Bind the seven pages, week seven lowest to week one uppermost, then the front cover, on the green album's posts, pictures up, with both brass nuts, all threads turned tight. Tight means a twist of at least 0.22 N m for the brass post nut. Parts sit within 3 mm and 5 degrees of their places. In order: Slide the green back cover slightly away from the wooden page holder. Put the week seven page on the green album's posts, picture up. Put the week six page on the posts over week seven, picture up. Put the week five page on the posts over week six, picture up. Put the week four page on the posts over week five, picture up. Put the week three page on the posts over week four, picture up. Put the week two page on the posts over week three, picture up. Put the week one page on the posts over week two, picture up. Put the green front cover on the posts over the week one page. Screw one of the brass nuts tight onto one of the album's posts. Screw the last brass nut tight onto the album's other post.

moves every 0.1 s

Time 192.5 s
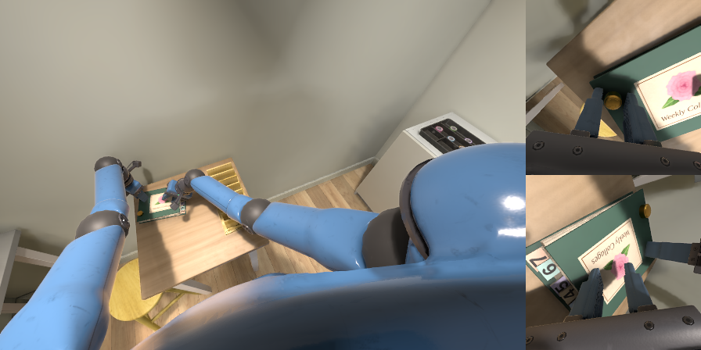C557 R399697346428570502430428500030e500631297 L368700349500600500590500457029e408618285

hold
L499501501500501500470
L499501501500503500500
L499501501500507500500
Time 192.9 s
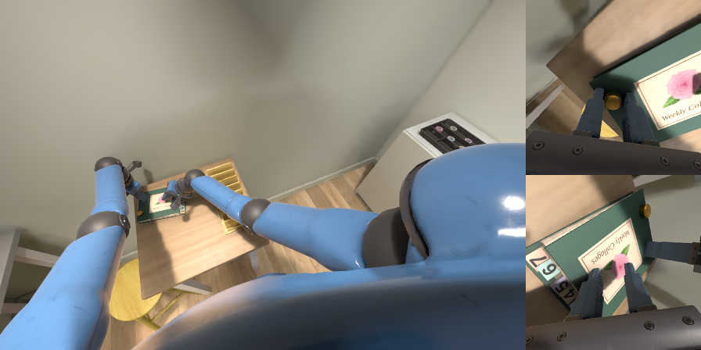C557 R399697346428570502430428500030e500631297 L368700349499600500589500454021e408619284

L499501501500519500500
L500501501499533500500
L500501501499545499500
L500501501499553499500
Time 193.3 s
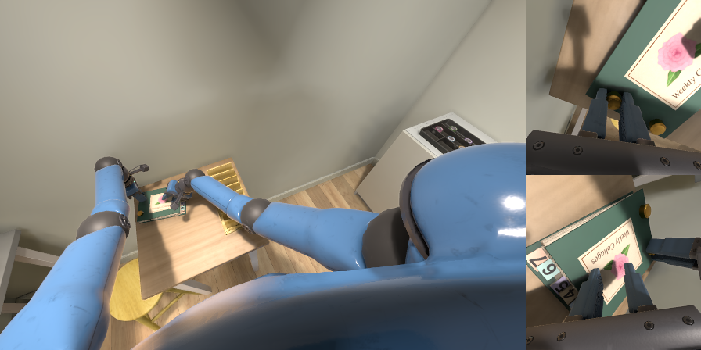C557 R399697346428570502430428500030e500631297 L368700349499600500560500420020e408619284

L500501501499556499500
L500501501499556499500
L500501501499556500500
L500501501499557500500
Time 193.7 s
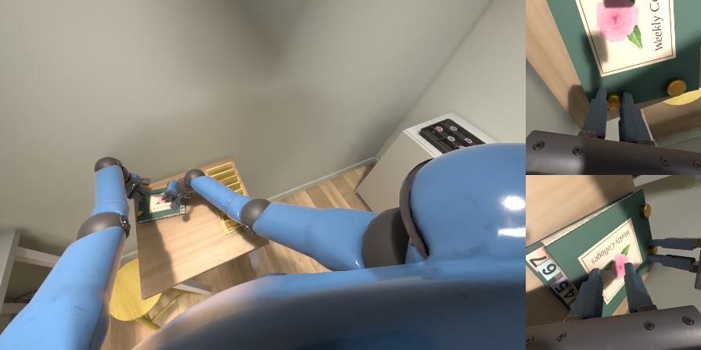C557 R399697346428570502430428500030e500631297 L368700349500600501478500402020e408619284

L500501501499557500500
L500501501499556500500
L500501501498556500500
L500501501499554500500
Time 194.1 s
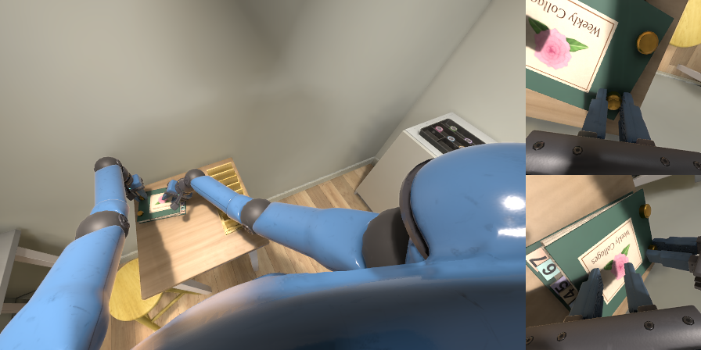C557 R399697346428570502430428500030e500631297 L368700349500600500407500463020e408618285

L500501501499541500500
L500501501499526500500
L500501501500520500500
L500501501500519500500
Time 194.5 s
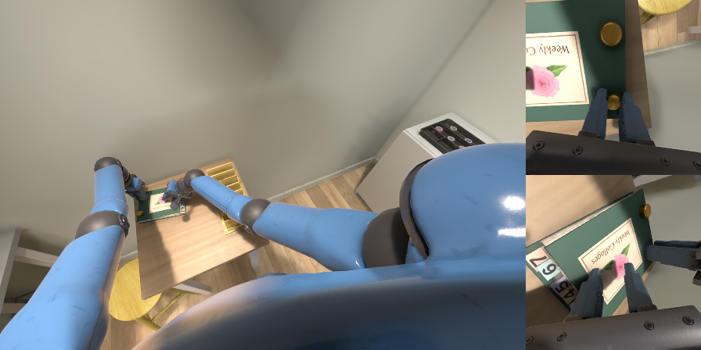C557 R399697346429570501430429500030e500631297 L368700349500600500400500505020e408618285

L500501501499519500500
L500501501500521500500
L500501501500534500500
L500501501499549500500
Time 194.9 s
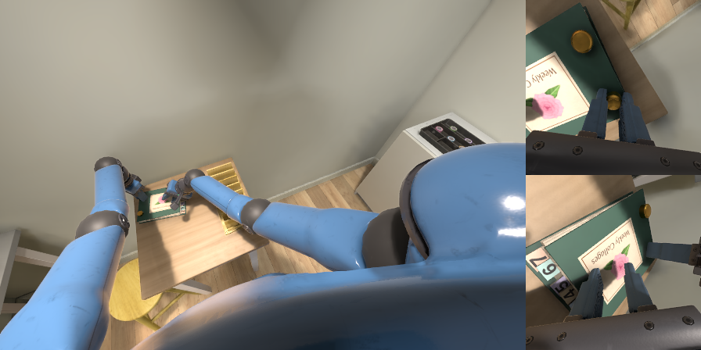C557 R399697346429570501430429500030e500631297 L369700349500600500408500539020e408618285

L500501501500555500500
L500501501500556500500
L500501501499557500500
L500501501499557500500
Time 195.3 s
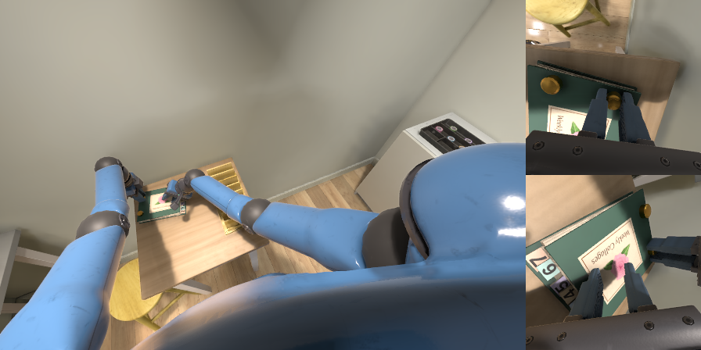C557 R399697346429570501430429500030e500631297 L369700349500600500470500595020e408618285

L500501501499556500500
L499501501499555500500
L499501501499549500500
L499500501499539500500
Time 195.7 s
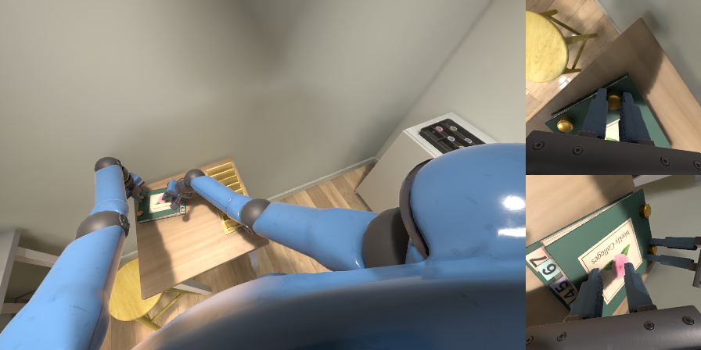C557 R399697346428570502430428500030e500631297 L368701349500600500555500584020e408618285

L500500501499522500500
L500500501499508500500
hold
hold
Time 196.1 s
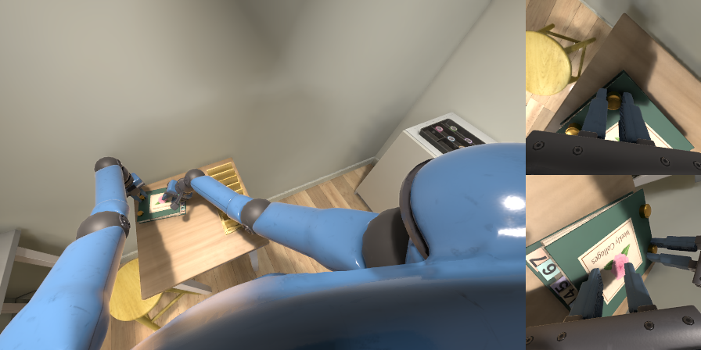C557 R399697346429570502430429500030e500631297 L369701349500600500566500576020e408619284

L500500501499497500510
L500500501499492500500
L500500501499480500500
L499500501499466500500
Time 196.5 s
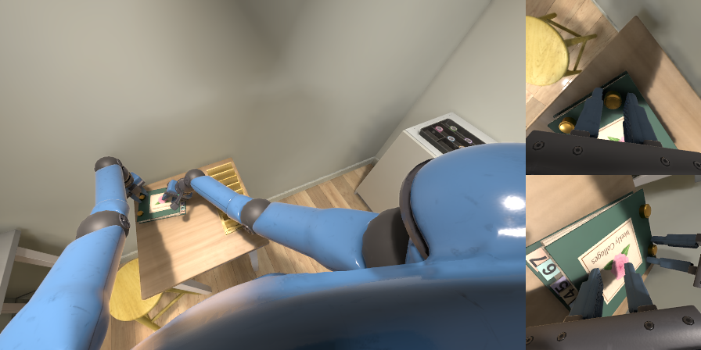C557 R399697346428570502430428500030e500631297 L369700350500600500547500588030e408618285

L499501500500455500500
L499502500500447500500
L499502500500444500500
L499501501500443500500
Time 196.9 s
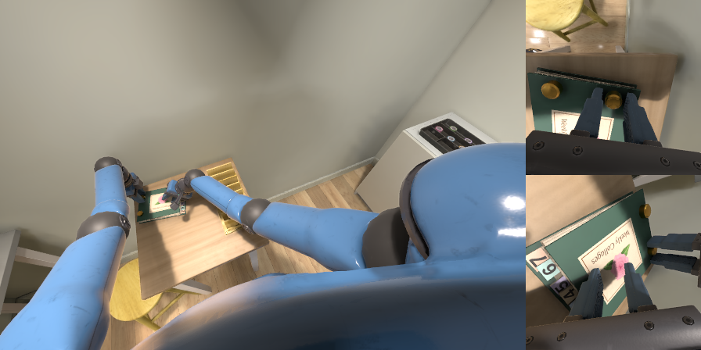C557 R399697346428570502430428500030e500631297 L368700349500600500469500595030e408619284

L499502501500444500500
L499501501500444500500
L499501501500443500500
L499502501500443500500
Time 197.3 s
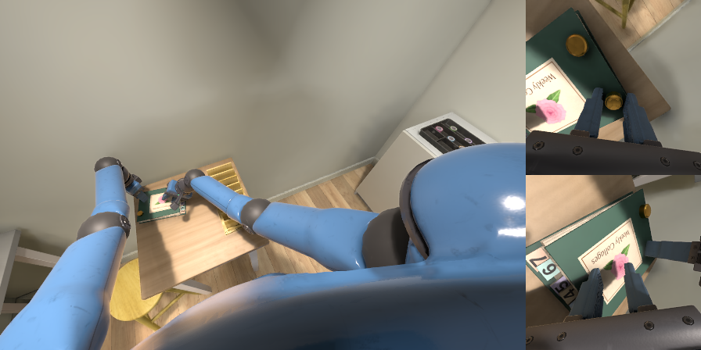C557 R399697346428570502430428500030e500631297 L368700349499600500407499537030e408619284

L499501501500444500500
L499501501500444500500
L499502501500444500500
L499501501500444500500
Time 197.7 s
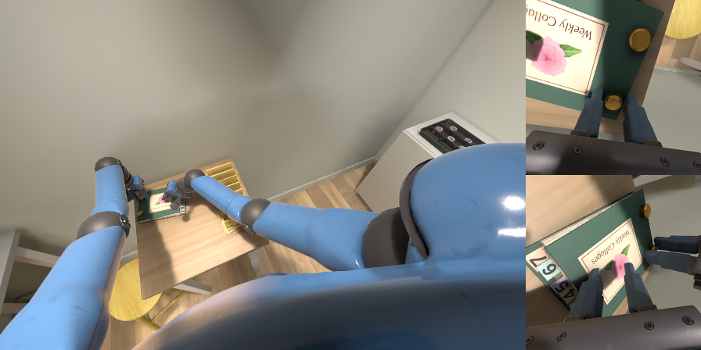C557 R399697346428570502430428500030e500631297 L368700349499600500411499454030e408619284

L499501501500443500500
L499501501500443500500
L499501501500444500500
L499501501500444500500
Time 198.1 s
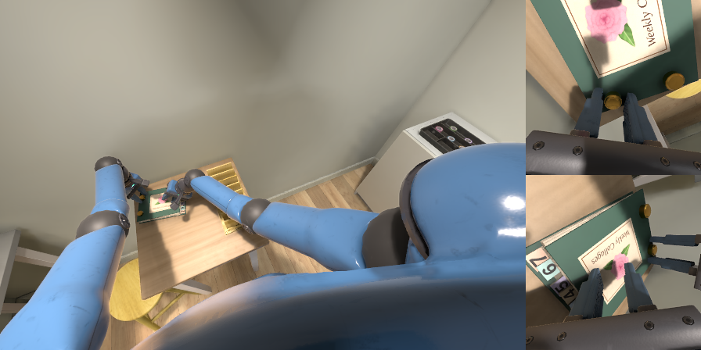C557 R399697346428570502430428500030e500631297 L368700349500600499478499402030e408618285

L499502501501443500500
L499502501501443500500
L500502501500443500500
L499501502500445500500
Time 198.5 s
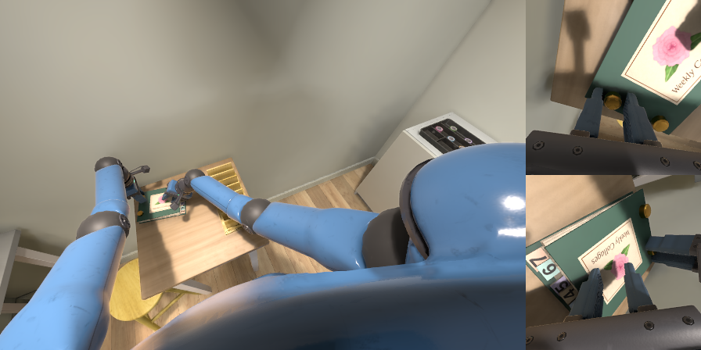C557 R399697346428570502430428500030e500631297 L369700349500600500560500420030e408619284

L499501501500452500500
L499501501500461500500
L499501501500477500500
L499501501
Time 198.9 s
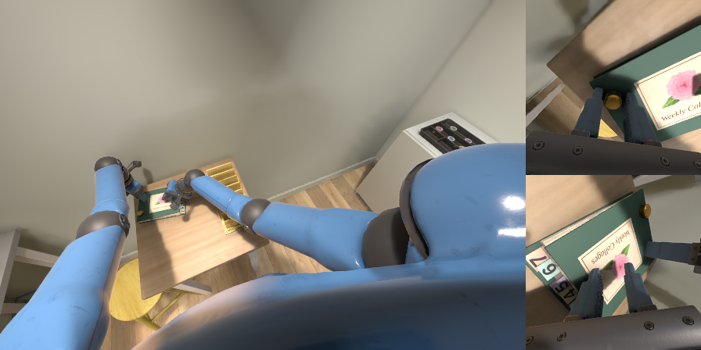C557 R399697346428570502430428500030e500631297 L368700349500600500590500457030e408618285

hold
hold
L499501501500503500470
L499501501500507500500
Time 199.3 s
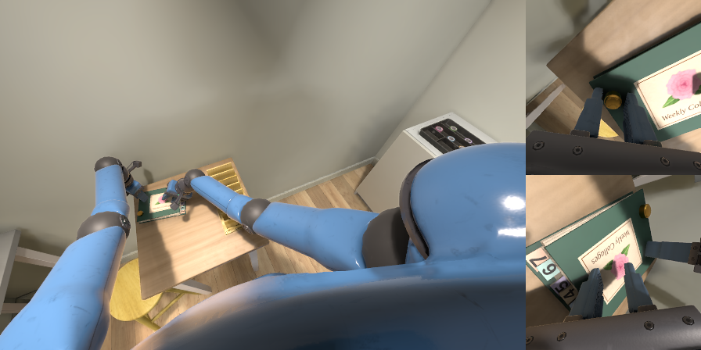C557 R399697346428570502430428500030e500631297 L368700349499600500589500454029e408619284

L499502501499519500500
L499502501499533500500
L500502501500545499500
L500502501500553499500
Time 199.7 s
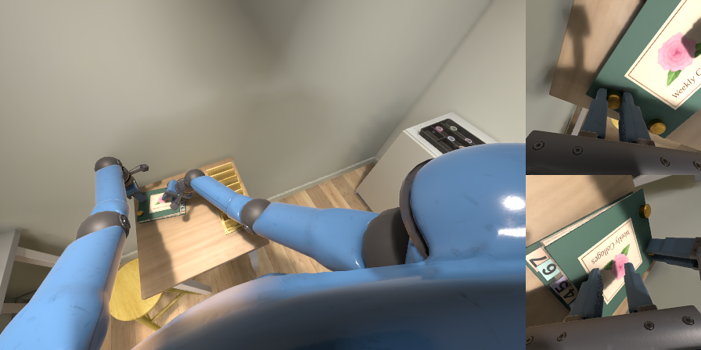C557 R399697346428570502430428500030e500631297 L368700349499600500551500414020e408619284

L500502501499556499500
L500502501499557499500
L500502501499557499500
L500502501499556499500
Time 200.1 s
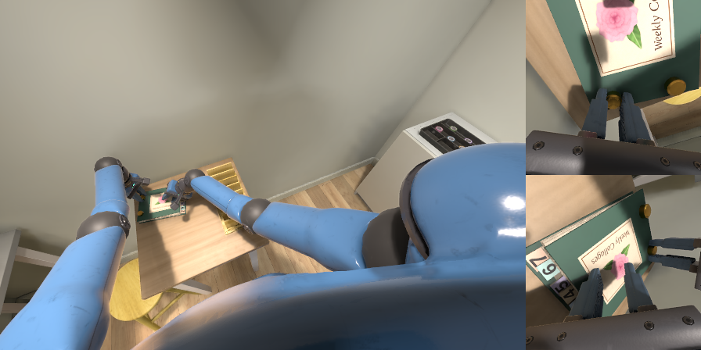C557 R399697346428570502430428500030e500631298 L368700350500600501467500406019e408619284

L500501501499556500500
L500501500499557500500
L500501500498557500500
L500501500498556500500
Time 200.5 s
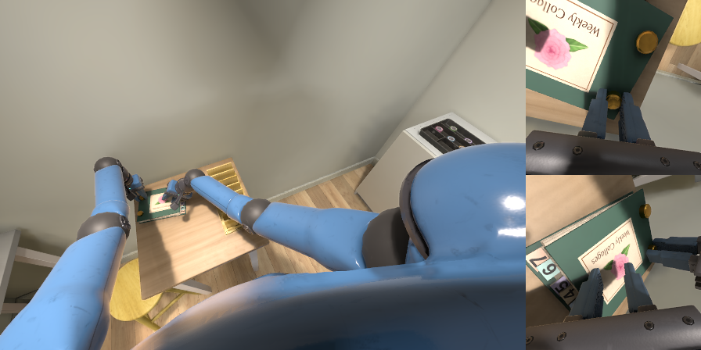C557 R399697346429570502430428500030e500631297 L368700349500600501411500454019e408619284

L500501501498556500500
L500501501499556500500
L500501501499557501500
L500501500499557501500
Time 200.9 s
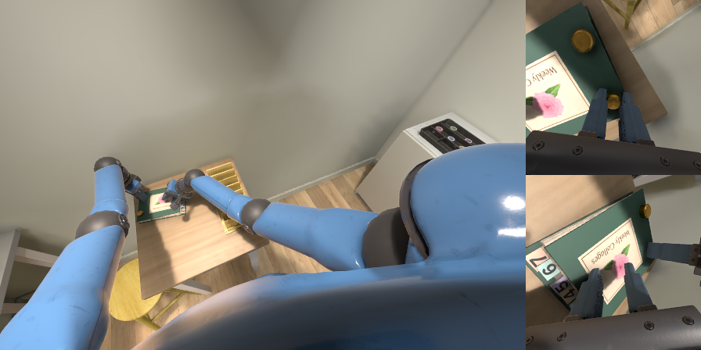C557 R399697346429570501430429500030e500631297 L369700349500600500412500548019e408618284

L500501501499557501500
L499501501499556501500
L499501501500556500500
L499501501500556500500
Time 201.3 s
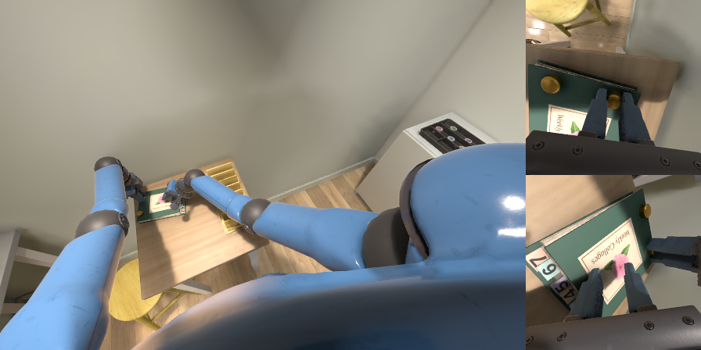C557 R399697346428570501430428500030e500631297 L368700349500600500469500595019e408618285

L499501501500557500500
L499501501500556500500
L499501501500549500500
L499501501500539500500
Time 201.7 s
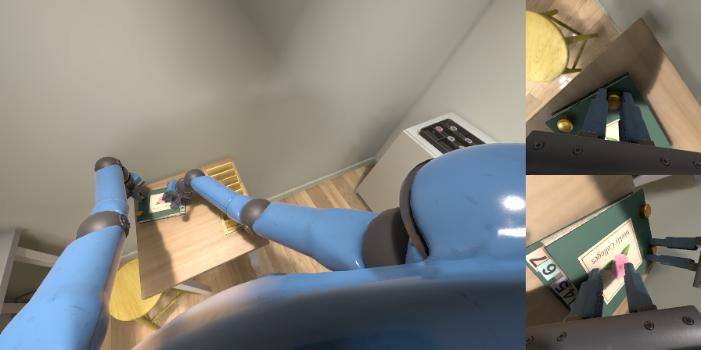C557 R399697346428570501430428500030e500631297 L368700349500600500549500587019e408618284

L499501501500523500500
hold
hold
hold
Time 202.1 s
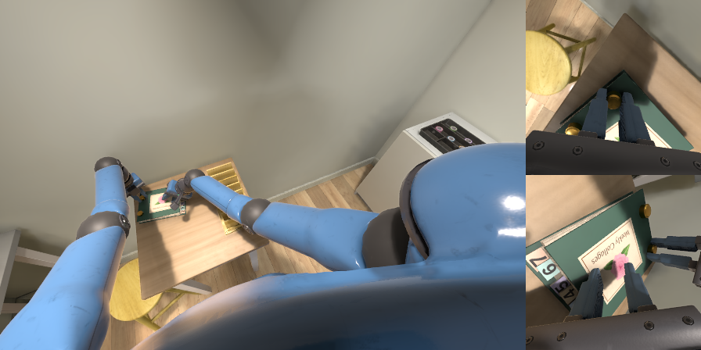C557 R399697346428570501430428500030e500631297 L368700349500600500565500576019e408619284

L499501501499498500510
L499501501500493500500
L499501501500480500500
L499501501499466500500
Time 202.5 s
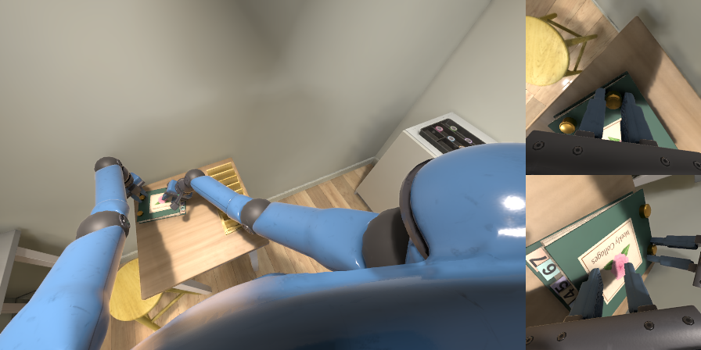C557 R399697346428570501430428500030e500631297 L368700349500600500547500588029e408618284

L499501501500455500500
L500501501500447500500
L500502500500444500500
L499501501500444500500
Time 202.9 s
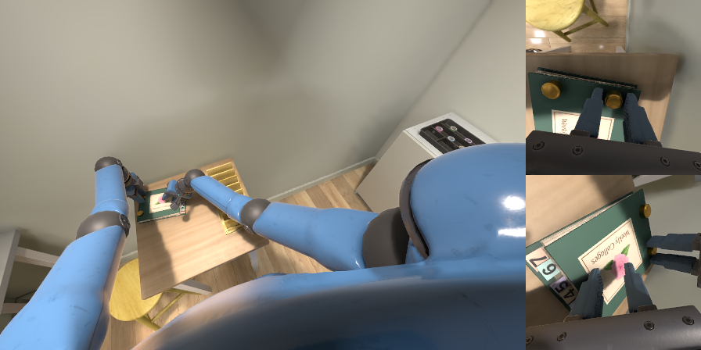C557 R399697346428570502430428500030e500631297 L369700349500600500469500595029e408618285

L499501501500444500500
L499501502500443500500
L499502501500443500500
L499501501500444500500
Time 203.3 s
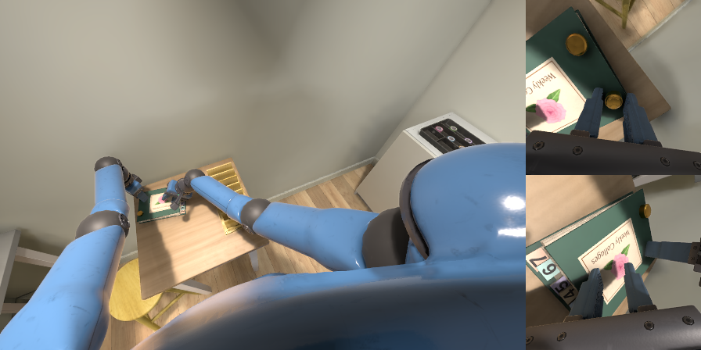C557 R399697346428570502430428500030e500631297 L368700349500600500407500538029e408618285

L499501501500444500500
L499501501500444500500
L499501501500443500500
L499502501500443500500
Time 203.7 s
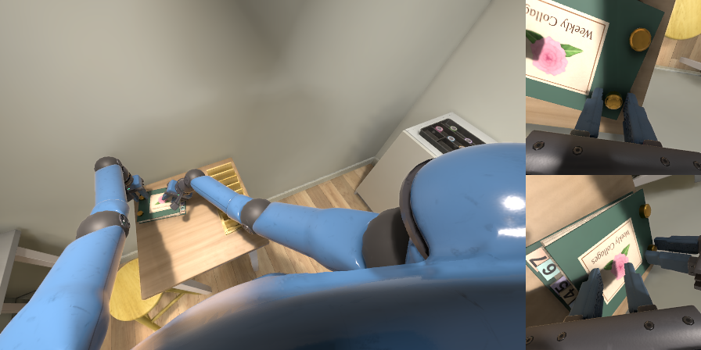C557 R399697346428570502430428500030e500631297 L368700349500600500411500453029e408618285

L499502501500443500500
L499501501500444500500
L499501501500444500500
L499501501500444500500
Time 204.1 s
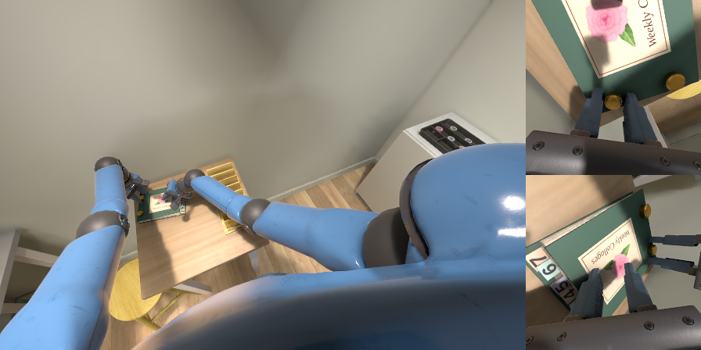C557 R399697346428570502430428500030e500631297 L368700349500600500468500405029e408618285

L499501501500443500500
L499501501500443500500
L499502501500444500500
L499502501500445500500
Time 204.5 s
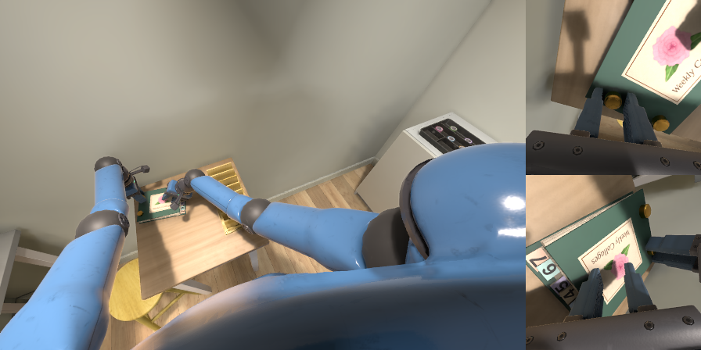C557 R399697346428570502430428500030e500631297 L368700349500600500560500420029e408618285

L499501501500451500500
L499501501500461500500
L500502501500478500500
hold
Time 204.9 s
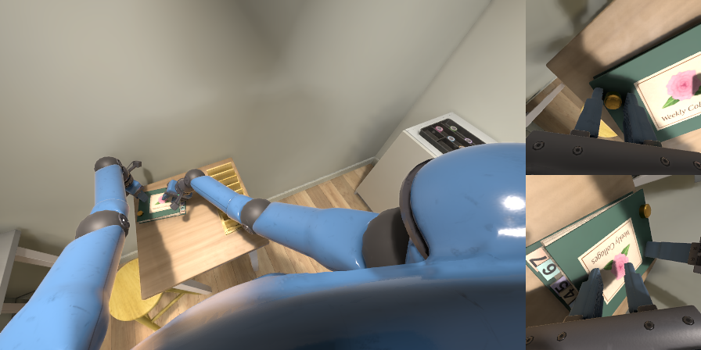C557 R399697346428570502430428500030e500631297 L369700349500600500590500457029e408618285

L499501501500499500500
hold
hold
L499501501500503500470
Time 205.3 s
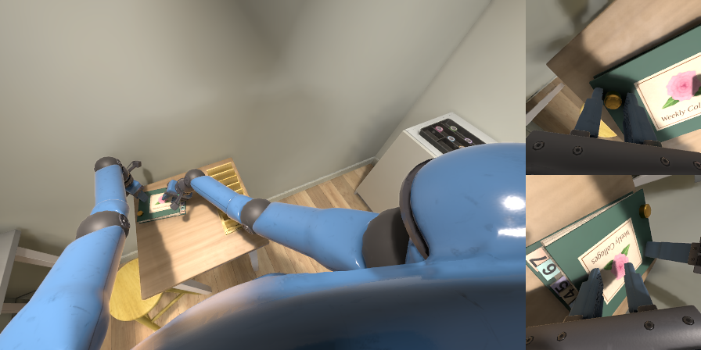C557 R399697346428570502430428500030e500631297 L368700349500600500590500457029e408618284

L499501501500507500500
L499502501499519500500
L499502501499533500500
L499501501500545500500
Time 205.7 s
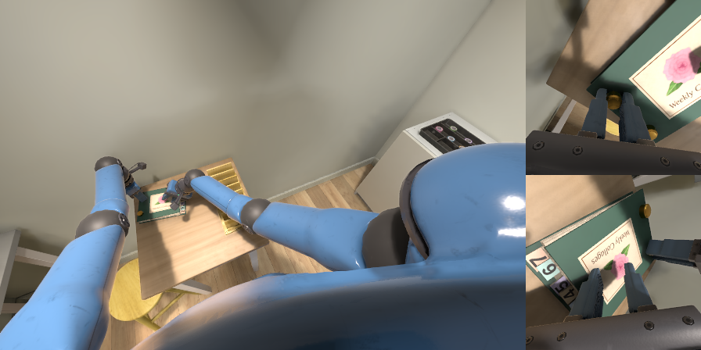C557 R399697346428570502430428500030e500631297 L368700349499600500567500426020e408618285

L500501501500553499500
L500501501499556499500
L500501501500557500500
L499501501499557499500
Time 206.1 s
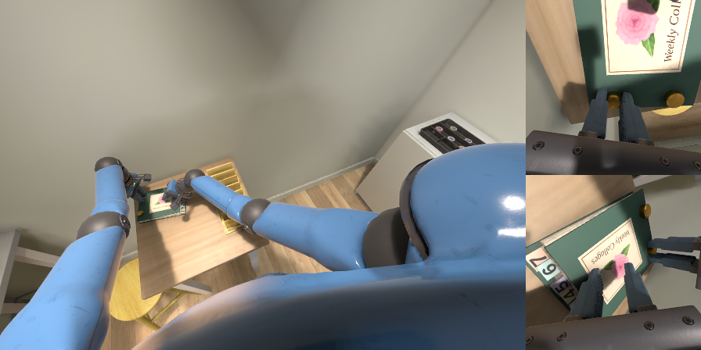C557 R399697346428570502430428500030e500631297 L369700349500600500489500401019e408619284

L499501501499554500500
L499501501499541500500
L500501501499527500500
L500501501499521500500
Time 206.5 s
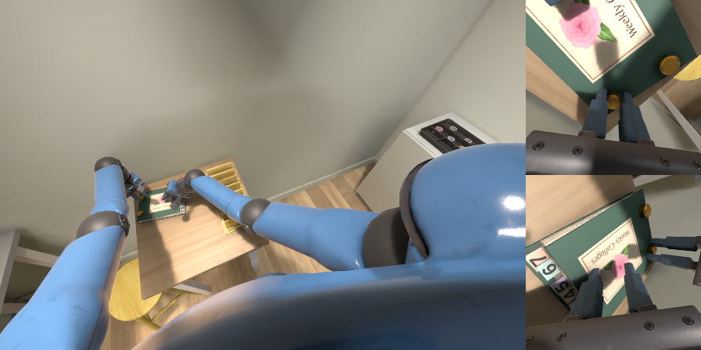C557 R399697346428570502430428500030e500631297 L368700349500600500438500421019e408618285

L500501501499520500500
L500501501499520500500
L500501501499520500500
L500501501499520500500
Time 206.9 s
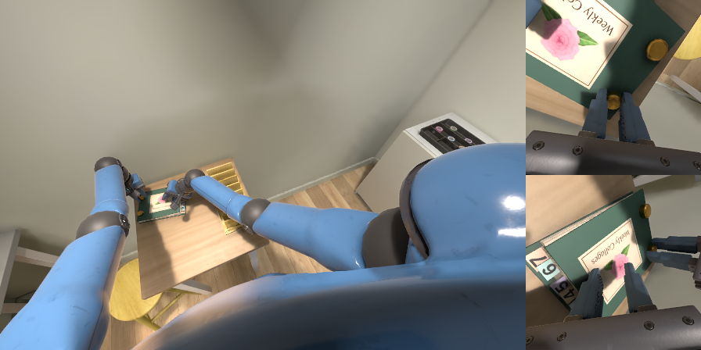C557 R399697346428570502430428500030e500631297 L368700349500600500418500442019e408618285

L500501501499519500500
L500501501499519500500
L500501501499520500500
L500501501499520500500
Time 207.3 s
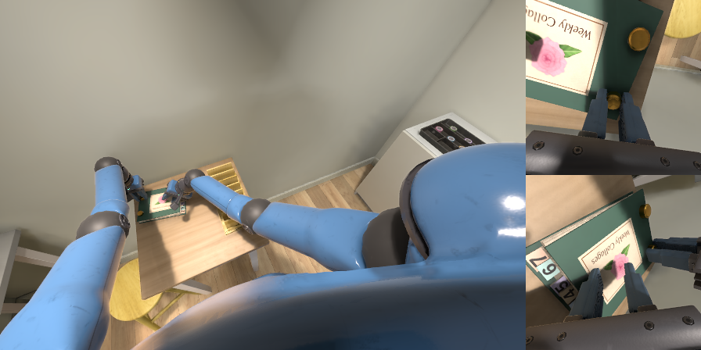C557 R399697346428570502430428500030e500631297 L368700349500600500405500468019e408618284

L500501501499522500500
L500501501499535500500
L500501501499550500500
L500501501499556500500
